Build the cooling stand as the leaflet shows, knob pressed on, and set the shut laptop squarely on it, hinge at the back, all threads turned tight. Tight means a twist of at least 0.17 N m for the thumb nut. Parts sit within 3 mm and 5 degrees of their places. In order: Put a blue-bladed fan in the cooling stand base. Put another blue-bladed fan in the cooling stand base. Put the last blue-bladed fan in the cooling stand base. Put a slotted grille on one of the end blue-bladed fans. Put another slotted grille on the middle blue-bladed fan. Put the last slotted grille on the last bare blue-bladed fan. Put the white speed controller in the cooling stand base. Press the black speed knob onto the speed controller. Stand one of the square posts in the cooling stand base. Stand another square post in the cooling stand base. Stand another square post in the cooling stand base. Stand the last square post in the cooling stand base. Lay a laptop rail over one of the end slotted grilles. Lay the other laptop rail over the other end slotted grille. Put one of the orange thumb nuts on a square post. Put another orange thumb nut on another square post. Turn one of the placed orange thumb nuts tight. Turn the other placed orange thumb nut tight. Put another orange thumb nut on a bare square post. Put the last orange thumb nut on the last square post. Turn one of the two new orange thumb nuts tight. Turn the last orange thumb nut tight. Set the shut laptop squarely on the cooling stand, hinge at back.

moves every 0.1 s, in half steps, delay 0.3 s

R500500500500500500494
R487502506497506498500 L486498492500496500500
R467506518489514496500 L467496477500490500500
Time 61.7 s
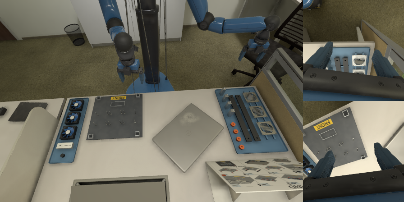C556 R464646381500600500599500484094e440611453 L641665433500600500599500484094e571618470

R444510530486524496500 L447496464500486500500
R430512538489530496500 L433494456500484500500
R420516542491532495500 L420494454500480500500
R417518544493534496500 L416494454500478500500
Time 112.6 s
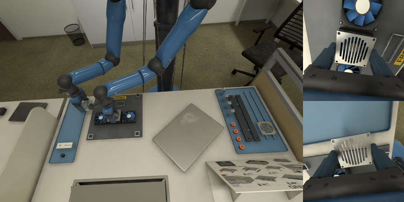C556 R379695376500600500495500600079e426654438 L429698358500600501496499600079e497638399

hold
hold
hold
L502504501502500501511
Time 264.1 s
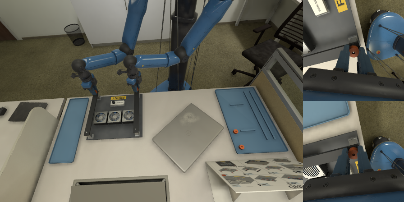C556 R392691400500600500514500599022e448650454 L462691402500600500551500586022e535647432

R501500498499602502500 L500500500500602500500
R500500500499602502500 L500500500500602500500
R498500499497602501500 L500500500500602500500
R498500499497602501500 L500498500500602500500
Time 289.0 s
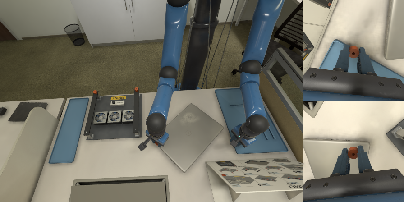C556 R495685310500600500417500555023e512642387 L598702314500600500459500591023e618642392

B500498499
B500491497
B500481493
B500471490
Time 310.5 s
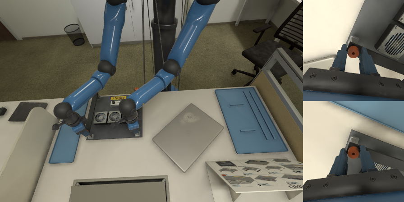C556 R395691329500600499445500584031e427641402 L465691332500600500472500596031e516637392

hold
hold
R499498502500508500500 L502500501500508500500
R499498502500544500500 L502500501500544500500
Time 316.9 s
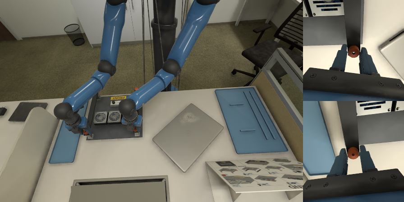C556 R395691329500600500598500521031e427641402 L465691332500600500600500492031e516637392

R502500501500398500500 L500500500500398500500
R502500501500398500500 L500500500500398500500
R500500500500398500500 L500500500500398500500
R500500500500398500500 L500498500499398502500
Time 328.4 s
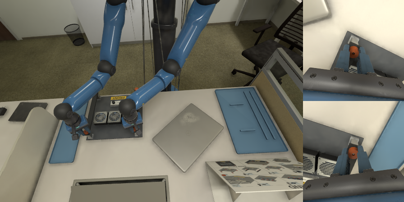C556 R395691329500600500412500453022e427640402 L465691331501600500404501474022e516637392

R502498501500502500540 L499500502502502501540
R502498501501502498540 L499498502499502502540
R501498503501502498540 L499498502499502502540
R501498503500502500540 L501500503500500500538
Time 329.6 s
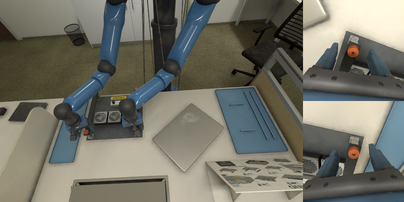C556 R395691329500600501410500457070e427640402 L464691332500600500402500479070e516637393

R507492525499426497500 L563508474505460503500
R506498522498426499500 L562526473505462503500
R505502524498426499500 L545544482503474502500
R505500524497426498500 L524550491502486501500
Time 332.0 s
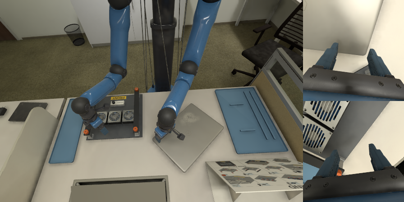C556 R422687329506600498575494435070e443650404 L508694322495600503426498432070e541641394

B499509570
R499500502 B500509565
B500508558
B500506548
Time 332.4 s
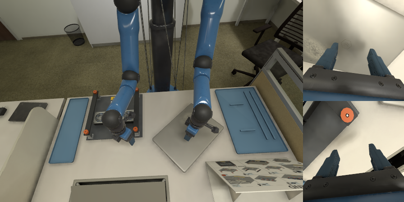C556 R460687314506600499588494453070e463650391 L544694326494600502443498418070e561641404

B499505537
B500503525
B500501511
hold
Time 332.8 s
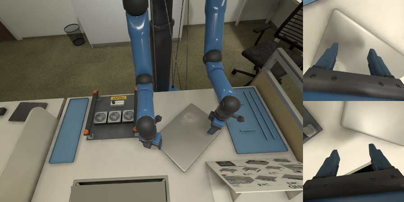C556 R492687308506600500595495469070e481650384 L573694335494600501459498409070e575641414

hold
hold
hold
hold
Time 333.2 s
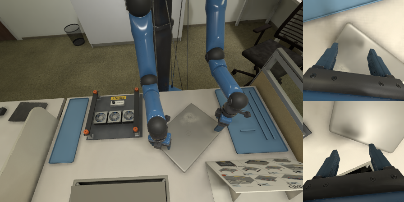C556 R500687307506600501596494474070e485650383 L579694338494600500463498407070e578641418

R497504510498472499500 L519502504501488503500
R490512517497442498500 L535506507502478504500
R487514523495434497500 L545510510501472505500
R488512521495434497500 L551510511501466505500
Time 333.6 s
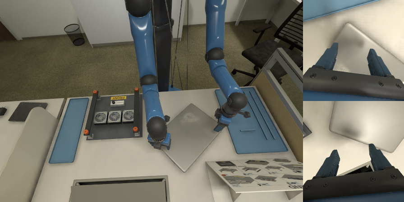C556 R499687307506600501596494474070e485650383 L579694338494600500463498407070e578641418

R490512522494434499500 L552510509503466506500
R491512520494434499500 L546508508504472505500
R488514521495434497500 L528504504502484501500
R488512521495434497500 L508500502
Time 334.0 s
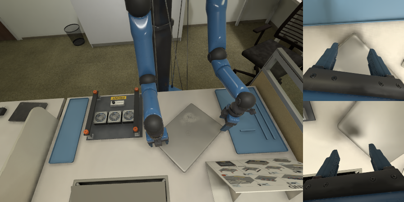C556 R497690312508600501597492521070e484653388 L589696340490600500484498401070e583642419

R488514521492434498500 L499500502500500500500
R488512521492434498500
R490512522494434499500 L500498500
R490512522494434499500
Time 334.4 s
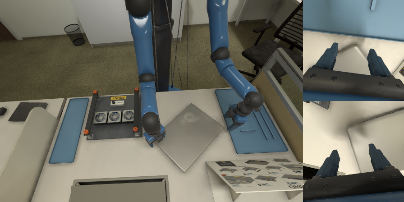C556 R494693316510600500574493566070e482655393 L595697341488599500497500400070e587642419

R488514521492434498500
R489512519492438498500
R495508513496462500500
hold
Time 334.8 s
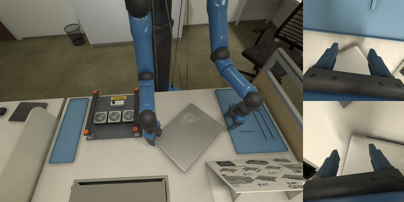C556 R492696321511599500532496595070e481657398 L595697341488599500497500400070e587641419

hold
R500498500500500500500
hold
hold
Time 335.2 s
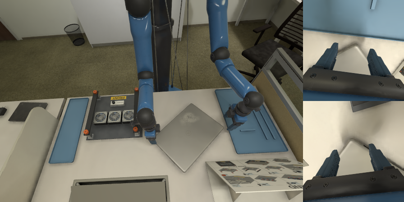C556 R490697323512599500503500600070e480658401 L595697341488599500497500400070e587641419

R500500500
hold
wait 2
R489504496 L491506495
R482512492 L482516487
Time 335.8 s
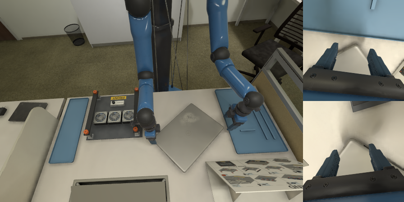C556 R490697323512599500503500600070e480658401 L595697341488599500497500400070e587641419

R487528495 L485528489
R496540500 L495538497
R500542500 L499540502
R504536500 L499538502
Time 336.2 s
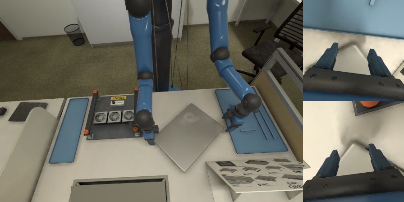C556 R488699322512599500503500600070e480658401 L593700339488599500497500400070e586641418

R506528501 L497528501
R506518501 L493516500
hold
R502502501 L497502501
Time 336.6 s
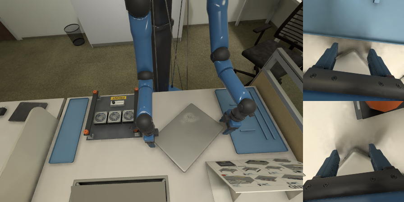C556 R488708322512599500503500600070e480658402 L592709339488599501497500400070e586640417

hold
hold
R507498500 L493498500
R514498499 L486500501
R514498499 L486500501
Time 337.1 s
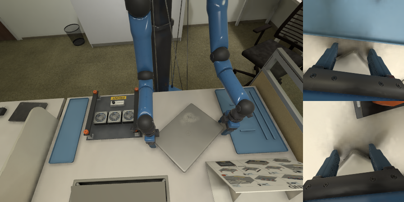C556 R489710322512599500503500600070e480659402 L591710339488599500497500400070e585640417

R510500503 L489500503
R506500517 L492500521
R501500535 L490500541
R498500555501496498500 L488500569502498501500
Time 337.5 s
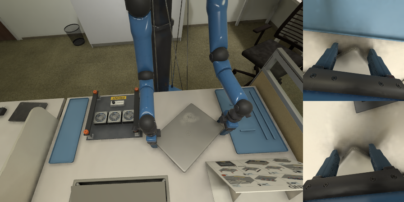C556 R491710322512599500503500600070e480658402 L589710339488599500497500400070e584640418

R499498562501488498500 L484500592502492501500
R504498537501478498500 L479500601502484504500
R512498503504468498500 L474502596504476505500
R519498483504464498500 L471502590503470502500
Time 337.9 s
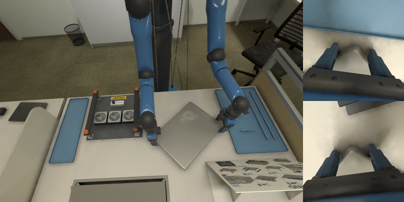C556 R491710327511599499503501600071e480660408 L588710345489599499500499400071e583647426

R525500477501464498500 L469504586503470502500
R529500478499464497500 L465504588505470503500
R533498480499466497500 L460504590504472505500
R535496483501466498500 L457502586502472504500
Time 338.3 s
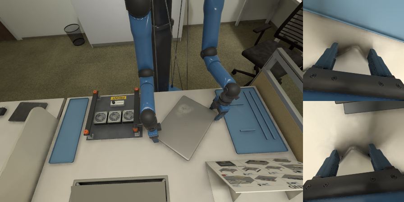C556 R492710329511599502483500599071e480660408 L584710365489599496520498402071e579657447

R539496485499466497500 L452502583504472505500
R541496489500466496500 L449502579502472504500
R543498493502466497500 L447502576501472505500
R546498497502466497500 L444500574501470505500
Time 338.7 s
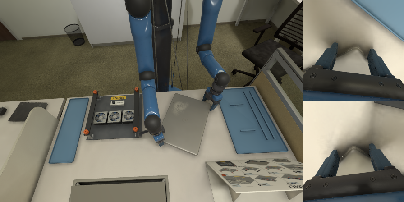C556 R497710324510599505458500591071e482658401 L578710382491599493544498410071e576662466

R549498499502466497500 L442500568501470505500
R551498500502468497500 L440500560501472505500
R555498497502468497500 L439500550501472505500
R558498492502466497500 L437500537501472505500
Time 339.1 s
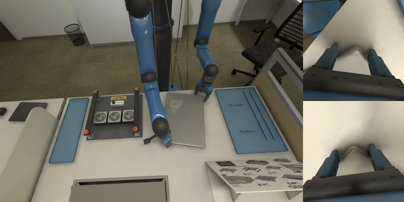C556 R505710321508599507436500577071e485656396 L568710398493599491566498425071e576662483

R558500487504466498500 L438500527501474505500
R550500490504474498500 L447500516500480507500
R538500494502482497500 L458500508500486507500
R526500499 L473500503
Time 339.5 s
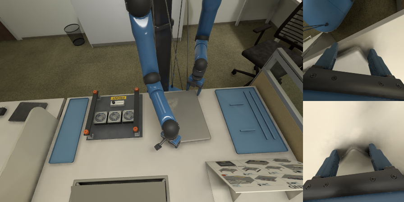C556 R515710319506599508419500558071e490654391 L557710409496599490583497444071e580661492

L485500498499502506500
hold
R506500506 L491500495
R506500506502502497517 L491500495500504504517
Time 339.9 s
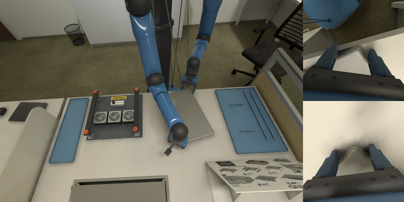C556 R522710317504599510411499545071e493651386 L550710412497599490590498456071e582661492

hold
hold
hold
L502498501499502502500
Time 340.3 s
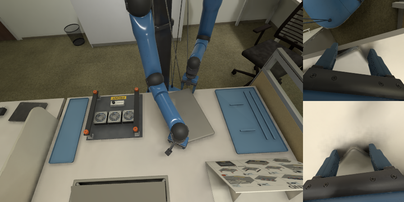C556 R523710317505599510411500545071e493651386 L550710412497599490590499456071e582661492

R500498500500500500500 L502498501
R498496499 L499496502
R500478500 L500476500
R500460504500502500500 L505456496500502500500
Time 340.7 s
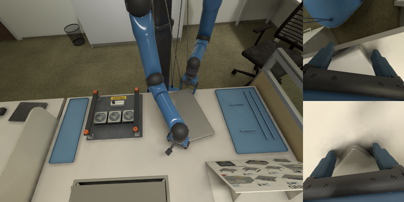C556 R523710317506599511411500546088e494651387 L549710411495599489589500455088e582661491

R499458525500514500500 L525458480500512500500
R499468550499526502500 L548472461501522498500
R498484571499536502500 L564486449501528498500
R497496581499544502500 L572496443501532498500
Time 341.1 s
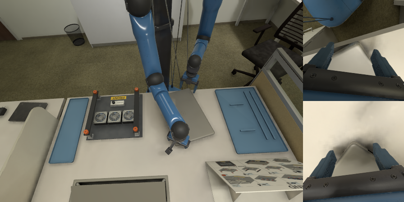C556 R523705318506599510411500546088e493651387 L549705411494599489589500454088e581661491

R497502586502546501500 L574500439501534498500
R499502582502544501500 L574500439501534498500
R497504572500538500500 L575502442499534497500
R498504559500530500500 L573502441499534497500
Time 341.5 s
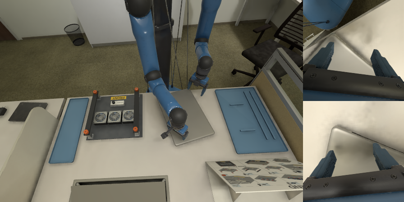C556 R523701332507599507426500568088e490657400 L562701401493599491578500437088e576662483

R499502534500518500500 L565502448501530498500
L552500458501524498500
L530500476499514497500
hold
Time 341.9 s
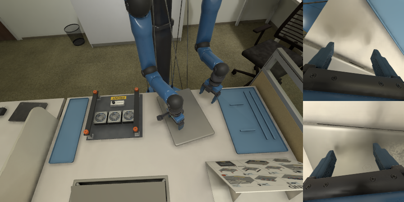C556 R522701348509600505449501586088e485661416 L579702388491599494558500419088e576662469

hold
L499500502
hold
B499502492
